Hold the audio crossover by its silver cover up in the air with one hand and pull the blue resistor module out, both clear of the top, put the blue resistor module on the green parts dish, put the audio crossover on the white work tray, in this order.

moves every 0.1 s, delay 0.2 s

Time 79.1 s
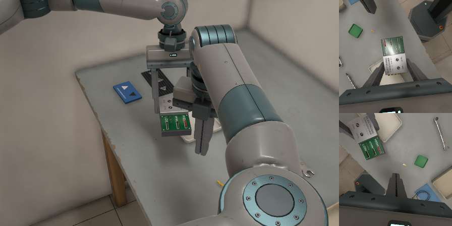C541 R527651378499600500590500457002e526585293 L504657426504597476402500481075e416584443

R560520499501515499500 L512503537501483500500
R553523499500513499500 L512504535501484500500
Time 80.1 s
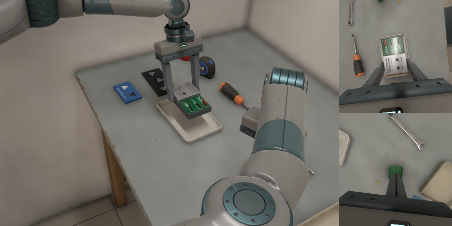C541 R556672379500600500577500436002e522598300 L511665447512597480413500451075e420590442

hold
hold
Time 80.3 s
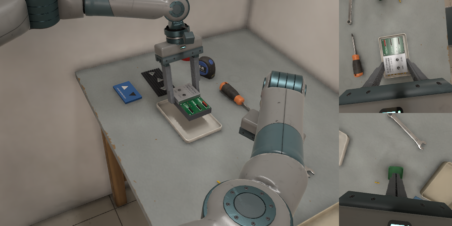C541 R556673379500600500577500436002e522598299 L511666447512597479413500451075e420590442

hold
hold
R499499498 L499497498
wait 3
R499501498
R499504499
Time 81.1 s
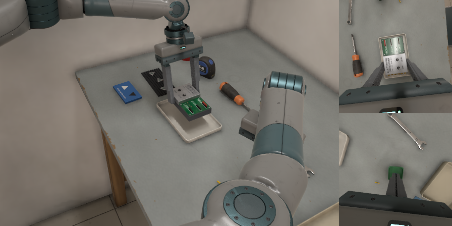C541 R556673379500600500577500436002e522598299 L511666447512597479413500451075e420590442

R499508499500499500500
R499511499
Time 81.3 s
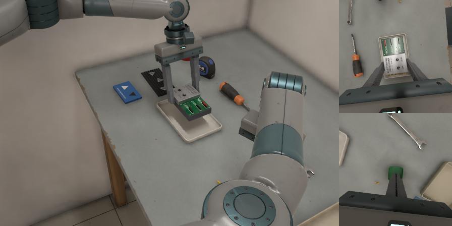C541 R556674379500600500577500436002e522598300 L511666447512597479413500451075e420590442

R499510498
R499508498
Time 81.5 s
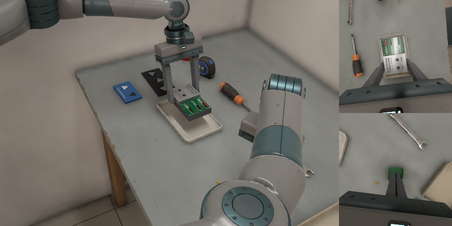C541 R556676379500600500577500437002e522599300 L511666447512597479413500451075e420590442

R500505498 L500497498
R499503498
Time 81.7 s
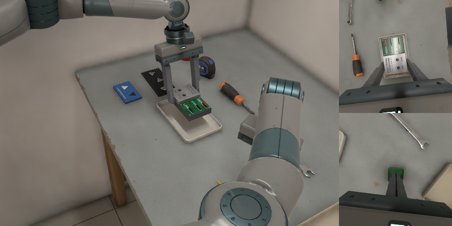C541 R556677379500600500577500437002e522600300 L511666447512597479413500451075e420590442

R499501498
hold
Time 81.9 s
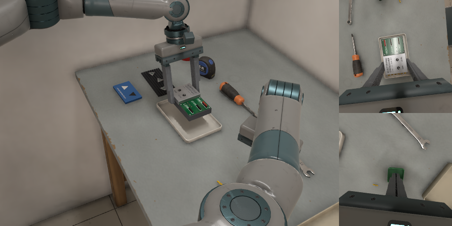C541 R556678379500600500577500437002e521601300 L511666447512597479413500451075e420590442

R499499498500500501500
hold
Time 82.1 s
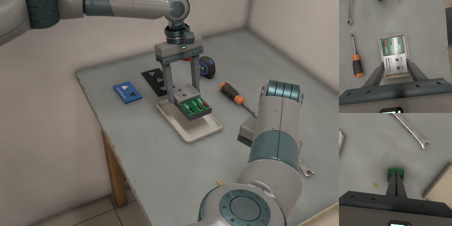C541 R556679379500600500577500437002e521601300 L511666447512597479413500451075e420590442

hold
hold
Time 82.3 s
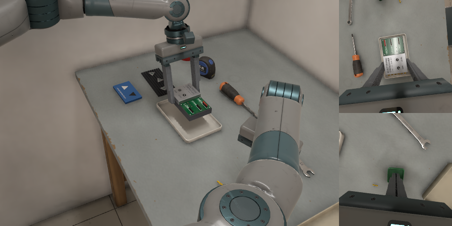C541 R556679379500600500578500437002e521601301 L511666447512597479413500451075e420590442

R499499498500500500510
R499499498500500500507
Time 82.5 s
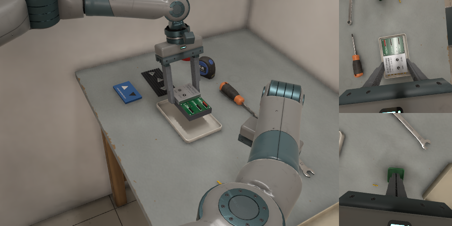C541 R556679379499600500577500437002e521601301 L511666447512597479413500451075e420590442

hold
hold
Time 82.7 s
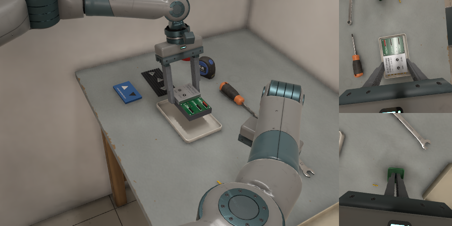C541 R556679379499600500577500437007e521601301 L511666447512597479413500451075e420590442

R499497498
R499494498
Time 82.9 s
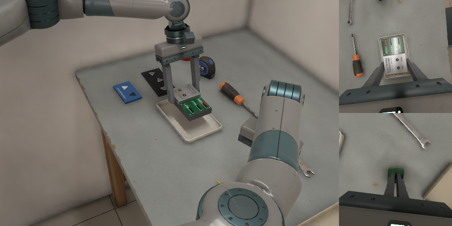C541 R556679379499600500577500437007e521601301 L511666447512597479413500451075e420590442

R499488498
R500481497
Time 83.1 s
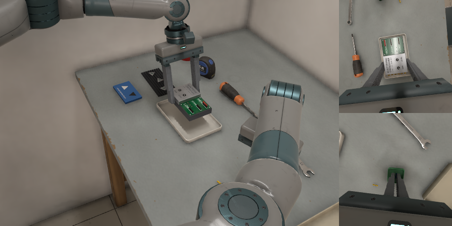C541 R556678379499600500577500437007e521601301 L511666447512597479413500451075e420590442

R502473494
R505467490
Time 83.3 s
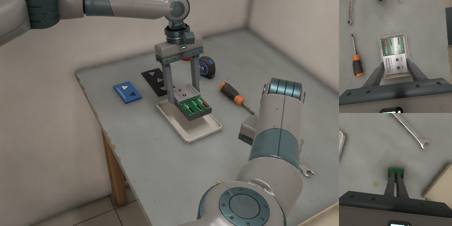C541 R556676379499600500578500437007e521600301 L511666447512597479413500451075e420590442

R508462484
R510458478
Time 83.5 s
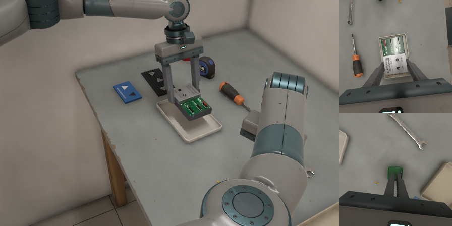C541 R557669377500600500577500437007e523597299 L511666447512597479413500451075e420590442

R513456475
R513457474500500500500
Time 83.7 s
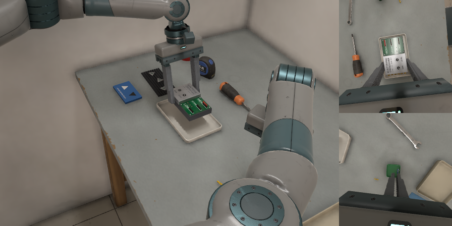C541 R559662373500600500577500437007e525593295 L511666447512597479413500451075e420590442

R511463478
R508471483
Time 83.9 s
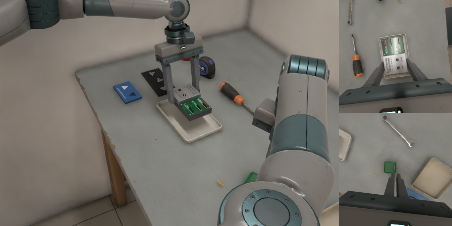C541 R562655369500600500577500437007e527589291 L511666447512597479413500451075e420590442

R504482489
R502490493 L499498499
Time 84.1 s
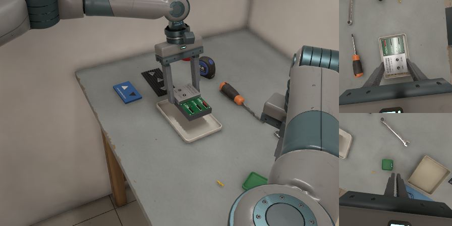C541 R563650367500600500578500437007e528586289 L511666447512597479413500451075e420590442

hold
hold
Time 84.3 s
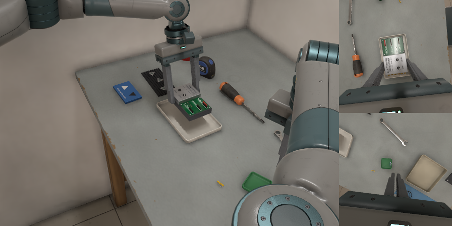C541 R563649366500600500577500437007e528584288 L511666447512597479413500451075e420590442

hold
L499501499
Re498502506 L499506499e507503496
L499514499500501500500
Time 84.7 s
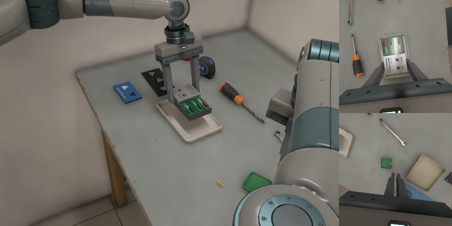C541 R564648366500600500577500437007e528584288 L511666447512597479413500451075e420590442

L500520499
L499522499
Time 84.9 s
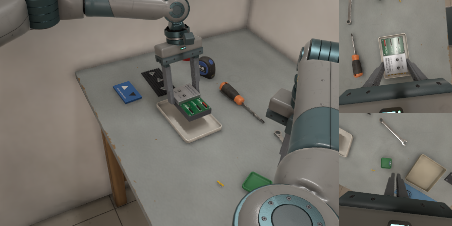C541 R564648366500600500577500437007e528584288 L511667447512597479413500451075e420591442

L499520500
L499515500
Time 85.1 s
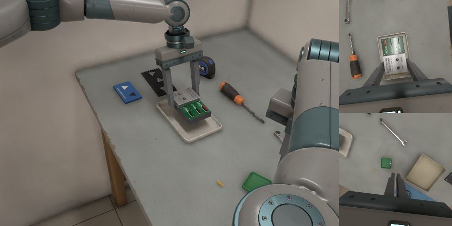C541 R564649366500600500577500437007e528584288 L511671447512597479413500451075e421593441

L499510499
L499506498
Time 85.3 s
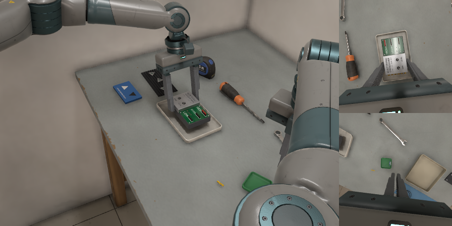C541 R564649366500600500577500437007e528584288 L511676448512597479413500451075e421595441

L500503498
hold
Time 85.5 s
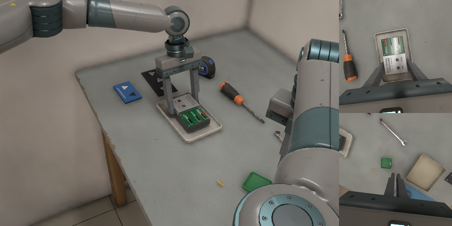C541 R564649366500600500577500437007e528584288 L511678447512597479413500451075e421596441

hold
hold
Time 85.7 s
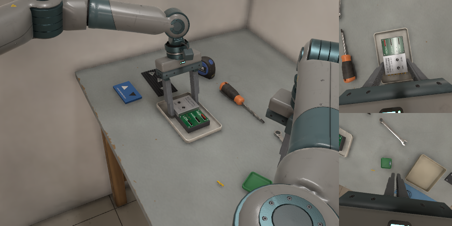C541 R564649366500600500577500437007e528584288 L511678447512597479413500451075e421596441

L499499499501500500515
hold
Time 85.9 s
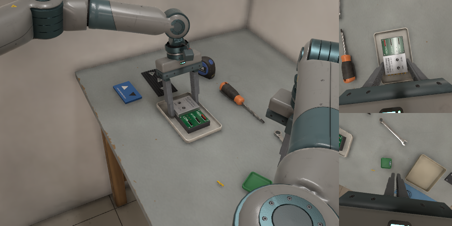C541 R564649366500600500577500437007e528584288 L511678447512597479413500451075e422596441

hold
hold
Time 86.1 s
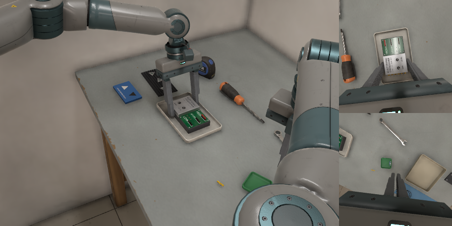C541 R564649366500600500577500437007e528584288 L511678447512597480413500451090e422596441

L499497498
L499493498
L499485499
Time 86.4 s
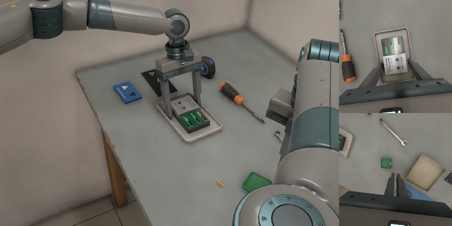C541 R564649366500600500577500437007e528584288 L511678447512597480413500451090e421596441

L499476499
L498465500
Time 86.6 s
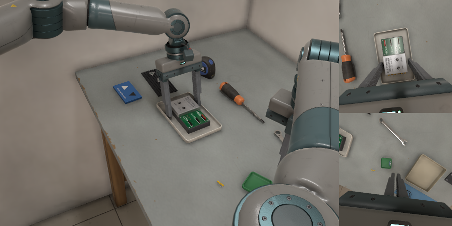C541 R564649366500600500577500437007e528584288 L511677447512597480413500451090e421595441

L497454502
L497447503e503474499
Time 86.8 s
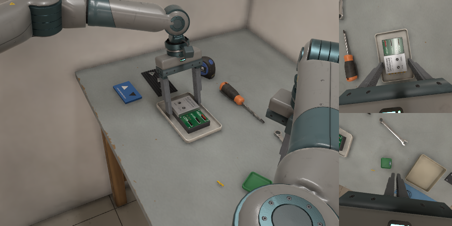C541 R564649366500600500577500437007e528584288 L511673447512597480413501451090e420593441

L497444503
L497449503
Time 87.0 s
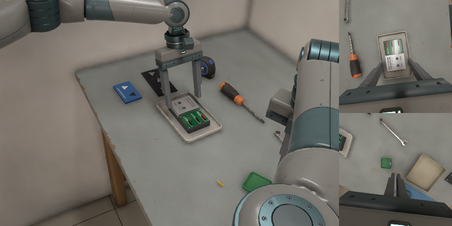C541 R564649366500600500577500437007e528584288 L511665448512597480413501451090e419589442

L497460502
L497475501
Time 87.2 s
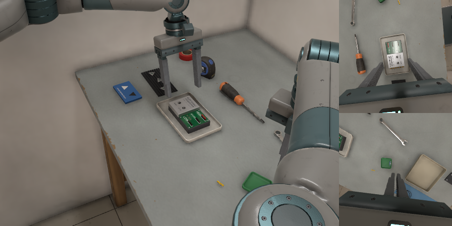C541 R564649366500600500577500437007e528584288 L510654449512597480413501451090e419584442

L498487500
hold
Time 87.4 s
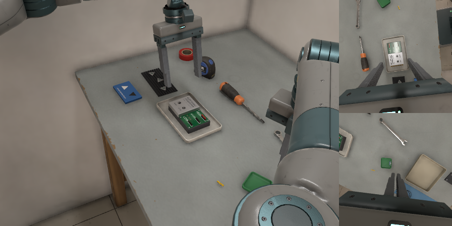C541 R564648366500600500577500437007e528584288 L510649450512597480413501451090e419581442

hold
hold
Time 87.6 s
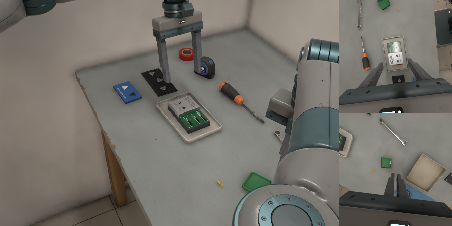C541 R564649366500600500577500437007e528584288 L510647450512597480413500451090e419581442

hold
hold
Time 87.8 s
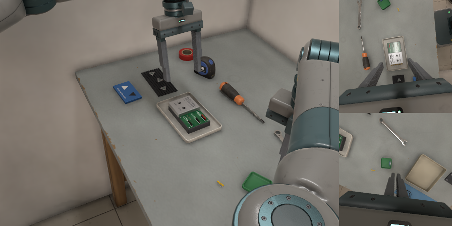C541 R564649366500600500577500437007e528584288 L510647450512597480413500451090e419581442

hold
hold
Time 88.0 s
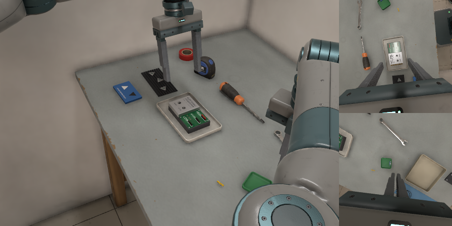C541 R564649366500600500577500437007e528584288 L510647450512597480413500451090e419581442

hold
hold
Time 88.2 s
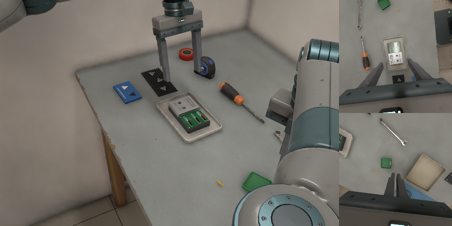C541 R564649366500600500577500437007e528584288 L510647450512597480413500451090e419581442

hold
hold
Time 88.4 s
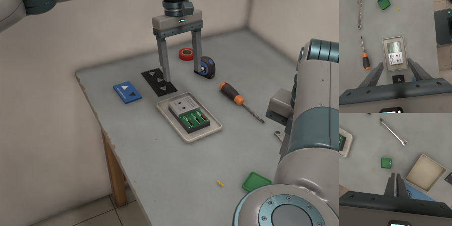C541 R564649366500600500577500437007e528584288 L510647450512597480413500451090e419581442

done
